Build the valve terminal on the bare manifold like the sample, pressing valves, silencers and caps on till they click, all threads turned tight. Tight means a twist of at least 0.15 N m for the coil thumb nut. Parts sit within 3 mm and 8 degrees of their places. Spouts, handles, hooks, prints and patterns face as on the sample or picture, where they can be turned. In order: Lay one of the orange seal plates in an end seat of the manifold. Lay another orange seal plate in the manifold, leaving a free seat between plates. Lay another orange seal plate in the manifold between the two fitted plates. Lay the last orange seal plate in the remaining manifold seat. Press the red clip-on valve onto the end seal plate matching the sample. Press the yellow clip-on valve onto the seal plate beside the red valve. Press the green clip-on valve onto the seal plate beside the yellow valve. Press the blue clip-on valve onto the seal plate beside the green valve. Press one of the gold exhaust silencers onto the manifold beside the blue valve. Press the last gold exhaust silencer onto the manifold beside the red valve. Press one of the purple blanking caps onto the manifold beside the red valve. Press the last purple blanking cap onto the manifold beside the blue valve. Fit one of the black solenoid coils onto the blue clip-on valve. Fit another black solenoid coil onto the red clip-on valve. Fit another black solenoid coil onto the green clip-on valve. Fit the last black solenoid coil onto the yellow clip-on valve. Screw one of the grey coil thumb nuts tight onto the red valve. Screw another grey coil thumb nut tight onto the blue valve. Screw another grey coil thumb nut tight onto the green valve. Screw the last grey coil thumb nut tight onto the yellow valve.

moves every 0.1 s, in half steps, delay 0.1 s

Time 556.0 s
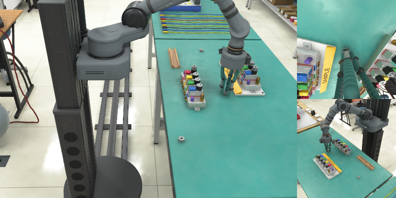C536 R590686523500600501452500412021e549570531

hold
hold
R495486497500488500500
R488474495500474500500
R479468494500456500500
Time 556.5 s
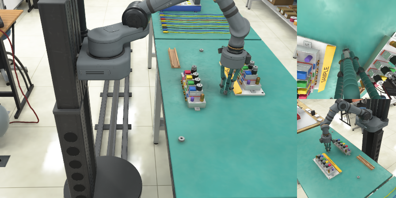C536 R590684523500600501458500409021e549569530

R472466490498440501500
R467464487498426501500
R462464486501418502500
R461466487501416502500
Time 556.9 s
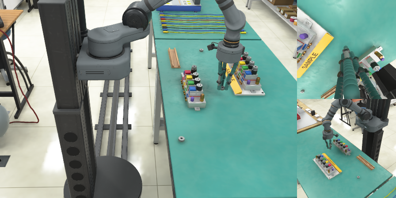C536 R583676520500600500505500400021e543561530

R461466487501414502500
R462466486498414501500
R462466486498414501500
R461468487501414502500
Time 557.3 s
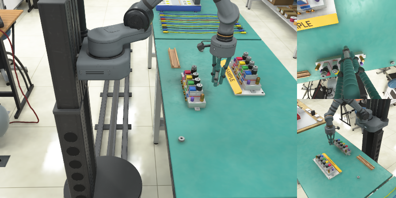C536 R575669517501600500563499423021e536552528

R461470487501414502500
R462470484501414502500
R462470486499414502500e462478499
R463474488499416502500
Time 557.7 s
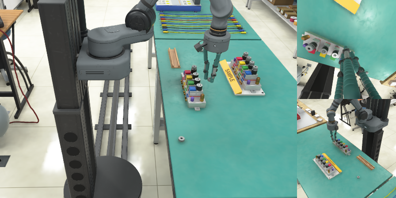C536 R566662514500600501597500476021e528545525

R463478488498420501500
R467484489500428500500
R472490490501438502500
R479504492501450502500
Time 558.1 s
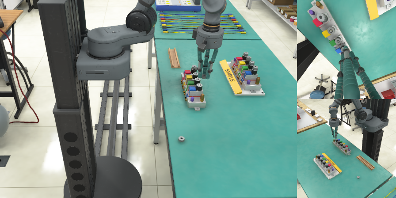C536 R559657512501600500595499532021e520541525

R484516494501464502500
R491524497500480500500
R498522499
R500512500
